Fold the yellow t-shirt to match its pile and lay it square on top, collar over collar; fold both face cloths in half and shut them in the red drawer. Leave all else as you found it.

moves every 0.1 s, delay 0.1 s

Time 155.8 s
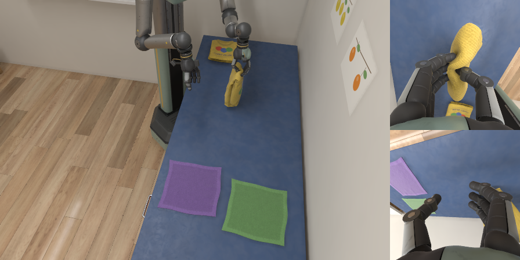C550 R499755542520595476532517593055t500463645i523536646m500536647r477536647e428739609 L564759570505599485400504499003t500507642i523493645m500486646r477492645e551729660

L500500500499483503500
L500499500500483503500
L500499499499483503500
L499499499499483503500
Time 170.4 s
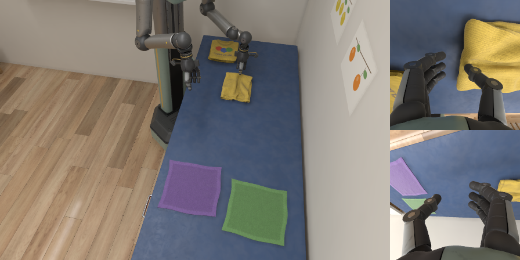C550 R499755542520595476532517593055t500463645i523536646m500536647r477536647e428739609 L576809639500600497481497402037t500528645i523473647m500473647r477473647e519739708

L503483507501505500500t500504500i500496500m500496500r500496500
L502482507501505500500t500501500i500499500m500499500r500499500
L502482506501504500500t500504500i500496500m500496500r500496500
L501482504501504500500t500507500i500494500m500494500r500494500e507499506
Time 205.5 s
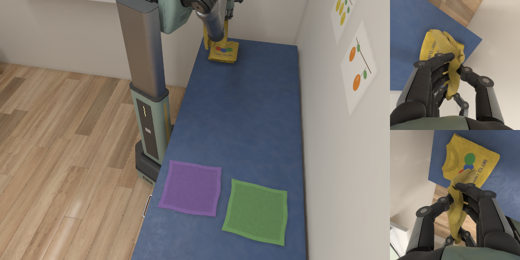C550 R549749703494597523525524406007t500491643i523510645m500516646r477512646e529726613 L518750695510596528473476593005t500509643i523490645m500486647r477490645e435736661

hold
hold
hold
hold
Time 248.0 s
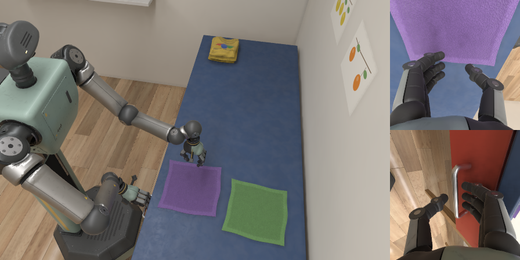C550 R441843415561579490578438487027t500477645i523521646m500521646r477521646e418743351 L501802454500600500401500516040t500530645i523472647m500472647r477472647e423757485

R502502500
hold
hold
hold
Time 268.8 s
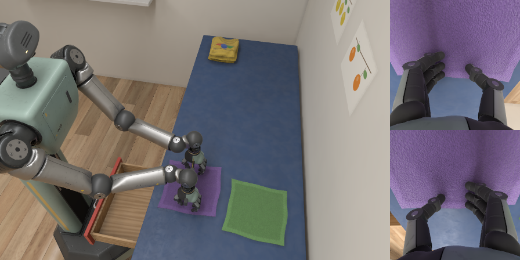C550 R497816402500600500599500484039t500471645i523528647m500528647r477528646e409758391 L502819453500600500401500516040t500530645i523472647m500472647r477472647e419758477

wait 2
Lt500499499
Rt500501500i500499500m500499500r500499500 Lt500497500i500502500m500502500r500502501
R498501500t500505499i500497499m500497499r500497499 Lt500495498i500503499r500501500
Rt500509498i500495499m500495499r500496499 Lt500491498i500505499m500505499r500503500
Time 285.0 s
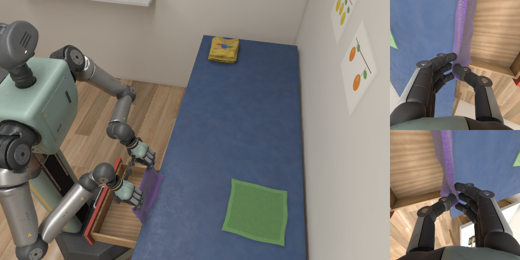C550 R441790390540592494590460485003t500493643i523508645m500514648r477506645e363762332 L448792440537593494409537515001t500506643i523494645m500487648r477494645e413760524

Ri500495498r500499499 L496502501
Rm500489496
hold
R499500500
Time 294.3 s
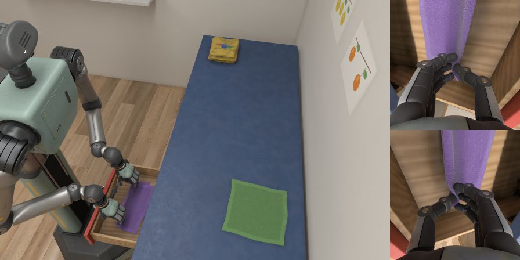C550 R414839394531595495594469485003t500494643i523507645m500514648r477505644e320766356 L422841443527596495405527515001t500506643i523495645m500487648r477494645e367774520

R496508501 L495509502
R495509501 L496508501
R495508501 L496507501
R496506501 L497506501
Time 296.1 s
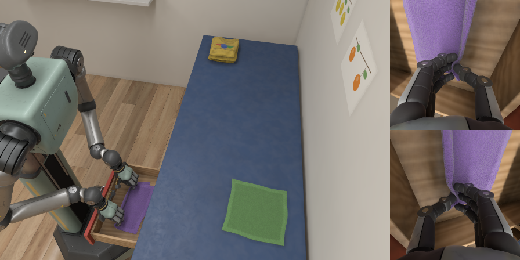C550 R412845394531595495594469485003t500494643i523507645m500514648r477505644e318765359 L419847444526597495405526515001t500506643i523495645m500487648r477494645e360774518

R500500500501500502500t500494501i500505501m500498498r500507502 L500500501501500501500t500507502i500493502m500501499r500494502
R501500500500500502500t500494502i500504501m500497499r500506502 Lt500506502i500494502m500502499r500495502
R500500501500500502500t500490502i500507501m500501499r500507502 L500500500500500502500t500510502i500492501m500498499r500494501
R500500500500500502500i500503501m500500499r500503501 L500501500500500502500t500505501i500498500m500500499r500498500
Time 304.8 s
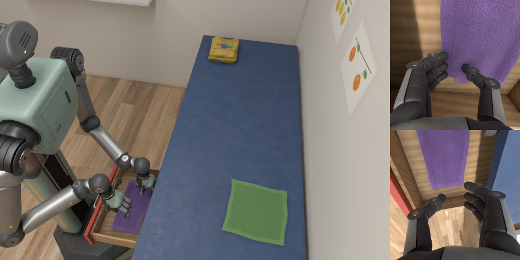C550 R422814392521598497596479484035t500473645i523526647m500526647r477526647e335768347 L441850438500600500401500517027t500523645i523478647m500478647r477478646e372776488

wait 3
L499501501t500499500
L498502501t500495498i500503499m500503499r500503499
Lt500490497i500505499m500506499r500505499
L498501501t500488496i500506498m500507498r500506498
L498501502t500490497i500505499r500505499
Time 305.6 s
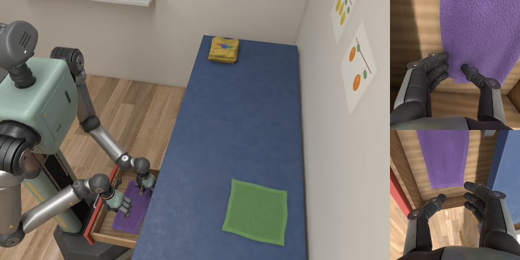C550 R422814392521598497596479484035t500473645i523526647m500526647r477526647e335768347 L441851438500600500401500517021t500520643i523480646m500481646r477481646e371776488

L497501502t500493498i500505499m500504499r500504499
Lt500495499m500503500r500504500
L498501501i500503500m500503500
L498501501t500496500i500503500m500503500r500503500
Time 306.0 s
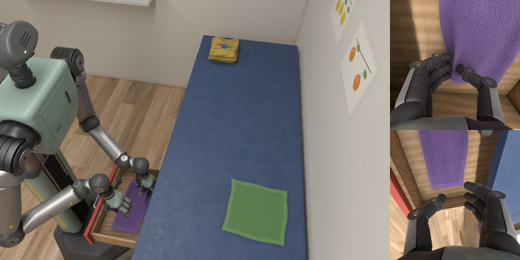C550 R422814392521598497596479484035t500473645i523526647m500526647r477526647e335768347 L440851438500600500401500517007t500511641i523486645m500486645r477486645e371777489

L497501501i500503500m500504500r500503500
L497502501t500496499m500504499r500503499
L497502501t500496499i500503499m500505499r500504499
Lt500495499i500503499
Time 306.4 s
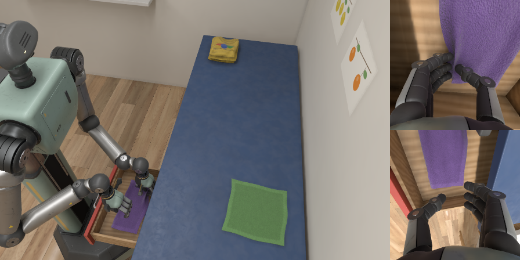C550 R422814392521598497596479484035t500473645i523526647m500526647r477526647e335768347 L439851438500600500401500517004t500509641i523488645m500487645r477488645e370777489

L497502502
L496502502i500503500m500505499
Li500503500m500506499r500503500
Lt500495498
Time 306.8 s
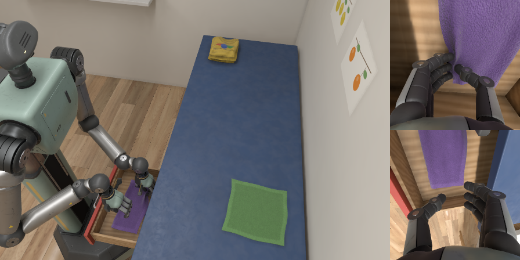C550 R422814392521598497596479484035t500473645i523526647m500526647r477526647e335768347 L439851438500600500401500517003t500508642i523489645m500487646r477489645e370777489

L497502501i500504499m500507498r500504499
hold
hold
Lm500507498
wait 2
L498500501
L497500501
L497499502500499500500t500495498r500503499
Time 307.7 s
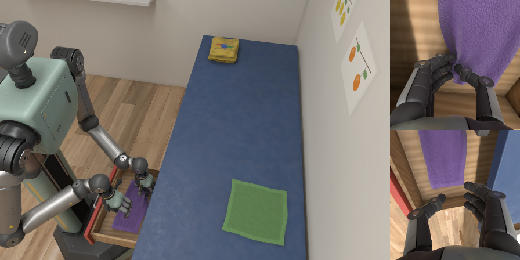C550 R422814392521598497596479484035t500473645i523526647m500526647r477526647e335768347 L439851438500600500401500517002t500507642i523492645m500488646r477491645e370777489

L496496502
L496494501
L496492501500499501500t500494498m500507498
L496490502i500502500
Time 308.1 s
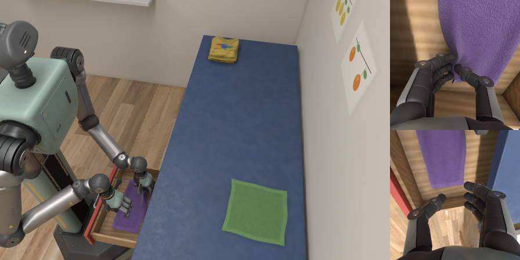C550 R422814392521598497596479484035t500473645i523526647m500526647r477526647e335768347 L437849438500600500401500516001t500507642i523493644m500488646r477493644e369777491

L495489503500499500500
L492488503500498500500r500502500
L490487504500497500500m500508498
L489488505500498500500t500494497i500501499
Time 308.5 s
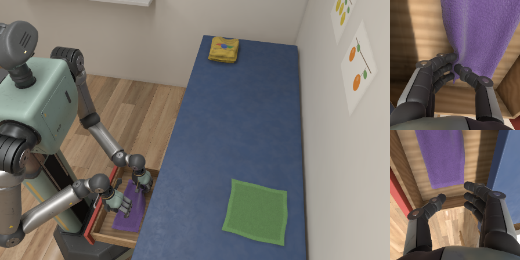C550 R422814392521598497596479484035t500473645i523526647m500526647r477526647e335768347 L435845439500600500401500513001t500507642i523494645m500488646r477494644e370777495

L489490505500498500500t500493497i500502499
L488491505500497501500m500508497r500501500
L488492505500497501500i500501500
L488494504499498500500m500509497r500501500
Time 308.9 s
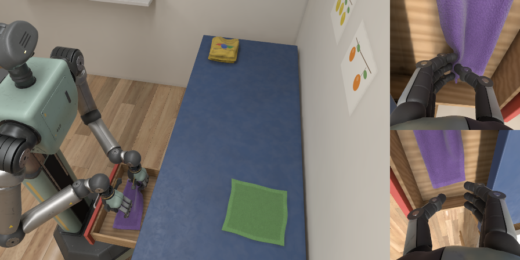C550 R422814393521598497596479484035t500473645i523526647m500526647r477526647e335768347 L431840441500600500400500510001t500507642i523495644m500488647r477495644e370777501

L489496504500498500500
L491496503500498500500i500501500
L494497503
L496499502r500501500
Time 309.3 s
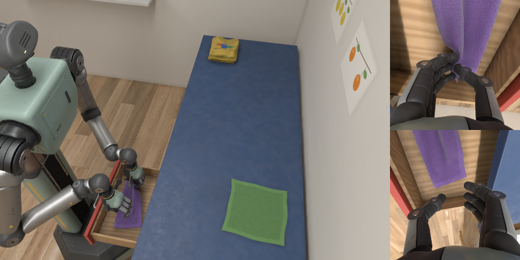C550 R422814393521598497596479484035t500473645i523526647m500526647r477526647e335768347 L426838442500600500400500506001t500507642i523495644m500488647r477496644e368777505

hold
hold
hold
L502500499
L505500498
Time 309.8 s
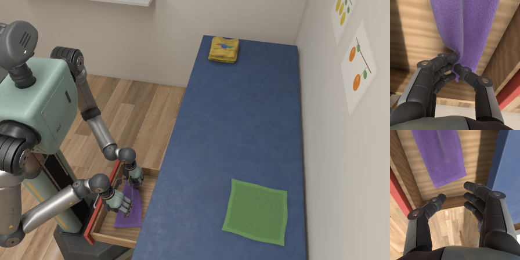C550 R422814393521598497596479484035t500473645i523526647m500526647r477526647e335768347 L425838443500600500400500506001t500507642i523496644m500488647r477496644e368777506

L509501497500501500500
L510502497500502500500
L511504497500502499500
L512504496500502499500
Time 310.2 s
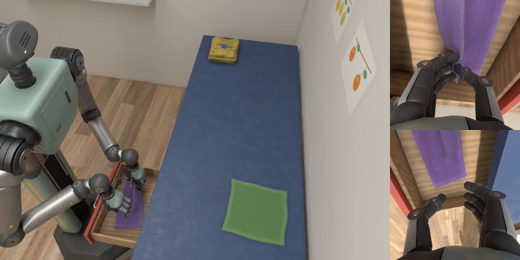C550 R422814392521598497596479484035t500473645i523526647m500526647r477526647e335768347 L429839442499600500400499508001t500507642i523496644m500488647r477496644e369777503

L512505496500503500500
L511506496500503500500
L511508496500502499500t500492497
L510509496500502499500
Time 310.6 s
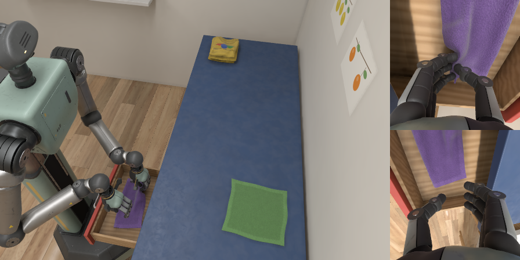C550 R422814393521598497596479484035t500473645i523526647m500526647r477526647e335768347 L434842440500600500401500512001t500507642i523496644m500488647r477496644e371777498

L508509497500502500500i500501500
L507509498499502500500m500510497r500501500
L504508499
L501507500500501499500i500501500
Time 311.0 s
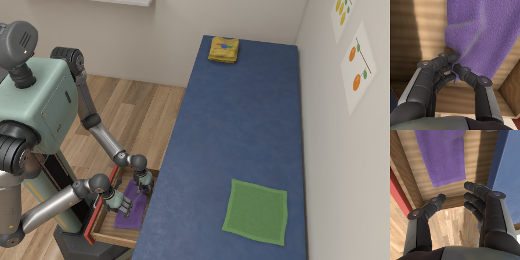C550 R422814392521598497596479484035t500473645i523526647m500526647r477526647e335768347 L438846438500600500401500515001t500506643i523496644m500488647r477496644e371777492

L500507500t500492496m500511496
L500506500
L499504500
L499503501
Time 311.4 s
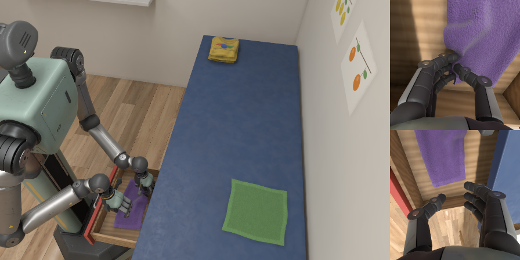C550 R422814392521598497596479484035t500473645i523526647m500526647r477526647e335768347 L439849438500600500401500516001t500506643i523497644m500488647r477497644e370777490

hold
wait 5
L499500500
L500500500t500493497m500510497
Lt500499499i500496501m500506498r500497501
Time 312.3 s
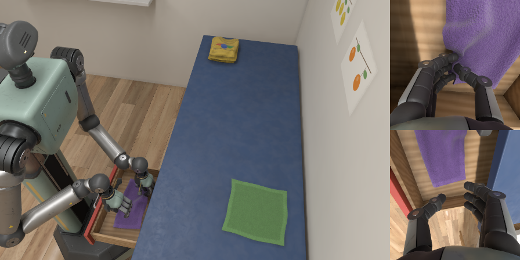C550 R422814392521598497596479484035t500473645i523526647m500526647r477526647e335768347 L439850438500600500401500516001t500506643i523497644m500488647r477497644e370777490

L501499500t500505501i500492502m500502499r500493502
L502499500t500509502i500489502m500498499r500490502
Lt500507502i500494501m500500499r500494501
L502500501t500510502i500494501m500496500r500493501
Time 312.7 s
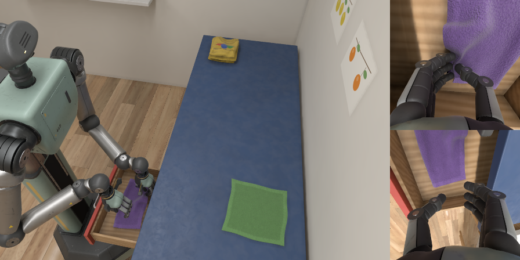C550 R422814392521598497596479484035t500473645i523526647m500526647r477526647e335768347 L439850438500600500401500516004t500510644i523491646m500488647r477491646e371777489

L502500500i500497500m500498500r500497500
L501499500t500510501i500495500m500495500r500494500
L501500501t500507501i500498500m500498500r500498500
L501500501t500509500i500495500m500495500r500495500
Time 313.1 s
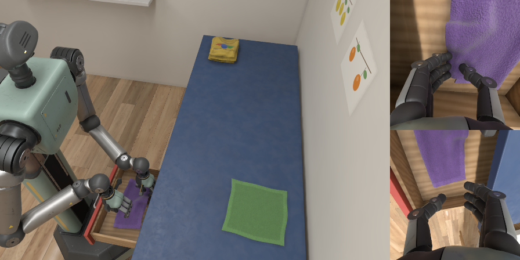C550 R422814392521598497596479484035t500473645i523526647m500526647r477526647e335768347 L440850438500600500401500516015t500518645i523485646m500485647r477485647e371777489

L501500500t500506500i500497500m500497500r500497500
L501500500t500507500i500495500m500495500r500495500
L501500501
L500500501t500504500
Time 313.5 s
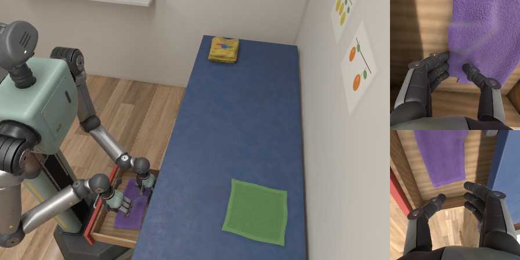C550 R422814392521598497596479484035t500473645i523526647m500526647r477526647e335768347 L441850437500600500401500516027t500525645i523481646m500480647r477481647e372776488

hold
Lt500501500m500501500r500501500
Lt500496499i500502499m500503499r500503499
Lt500492498i500504499m500505499r500504499
Lt500490498i500505499m500505499r500504499
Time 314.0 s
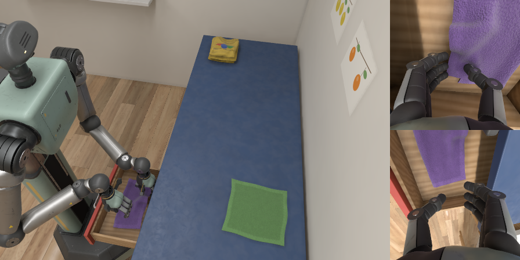C550 R422814392521598497596479484035t500473645i523526647m500526647r477526647e335768347 L441850438500600500401500516028t500526645i523479646m500480646r477480646e372776488

Lt500492498
Lt500502502i500497501m500496501r500496501
L499498500t500505502
L499497500500501500500t500507503i500495501
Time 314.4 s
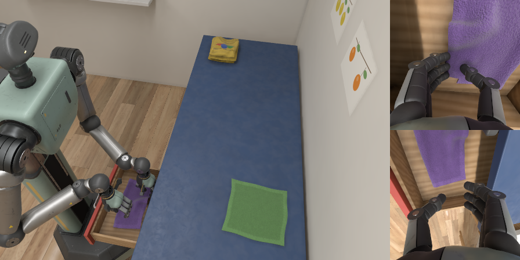C550 R422814392521598497596479484035t500473645i523526647m500526647r477526647e335768347 L441850438500600500401500516021t500520644i523481646m500481646r477481646e372776488

L499496501
L498495501t500503500m500498500
L497494501t500500499r500499500
L496492502498501501500t500501499i500498500m500497500r500497500
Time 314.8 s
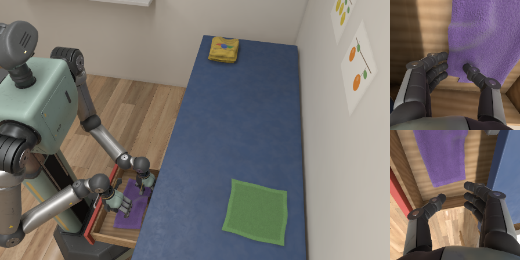C550 R422814392521598497596479484035t500473645i523526647m500526647r477526647e335768347 L441848438500600500401500516029t500525646i523478647m500478647r477478647e372777489

L494491503495501501500t500503500i500496500m500496500r500496500
L492490505493500500500t500502500i500497500m500497500r500497500
L490490508493499499500t500505500i500495500m500495500r500495500
L489491508493500499500t500503500i500498500m500498500r500498500
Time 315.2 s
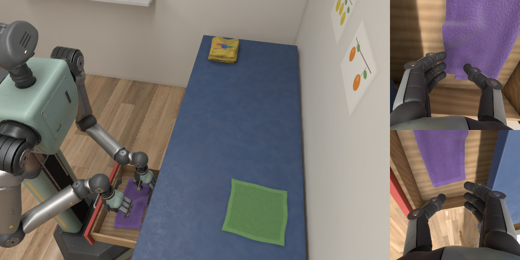C550 R422814392521598497596479484035t500473645i523526647m500526647r477526647e335768347 L438845439500600493401501517035t500527645i523475647m500474647r477474647e366777490

L489493508492500499500t500505500i500495500m500495500r500495500
L492496508494500499500t500505500i500495500m500495500r500495500
Le488498499
Le497500506
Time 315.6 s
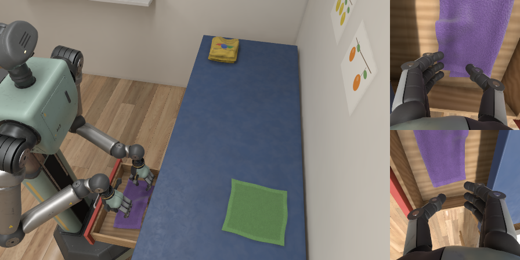C550 R421814392521598497596479484035t500473645i523526647m500526647r477526647e335768347 L434842441502599483402504517045t500532645i523469647m500469647r477469647e354775487

Le499501508
Lt500501500
Le499500504
Le500500505
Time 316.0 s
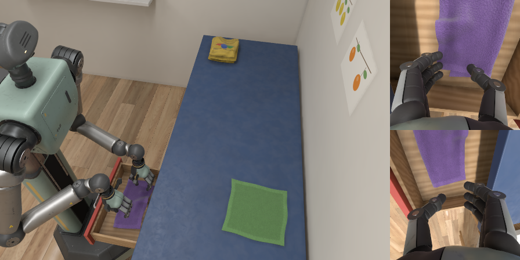C550 R422814393521598497596479484035t500473645i523526647m500526647r477526647e335768347 L434842442501599483402504517048t500533645i523468647m500468647r477468647e353775489

Le501501504
L499499501498500500500t500502500i500498500m500498500r500498500e498500499
L496498504494500500500t500504500i500496500m500497500r500497500e486496489
L492498507493500500500r500497500e478493483
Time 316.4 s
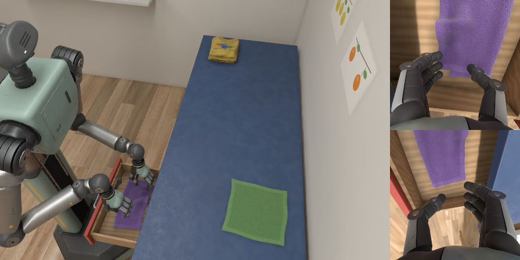C550 R422814393521598497596479484035t500473645i523526647m500526647r477526647e335768347 L434842442502598482402505517050t500534645i523467647m500467647r477467647e353775491

L493499505i500498500e486496490
Le500500501
Le507502506
L500500501499500500500e508503506
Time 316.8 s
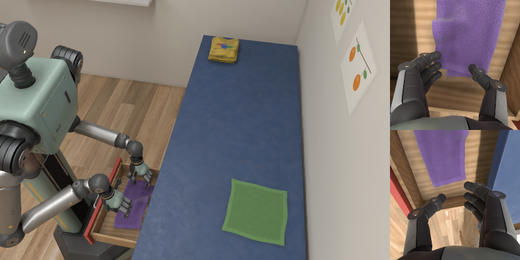C550 R421814392521598497596479484035t500473645i523526647m500526647r477526647e335768347 L432842443502597477402506516054t500537645i523465647m500465647r477465647e348774487

Le508503505
hold
L499499501499500500500t500502500i500497500m500497500r500497500e505501503
L496499503496500499500t500503500e499500498
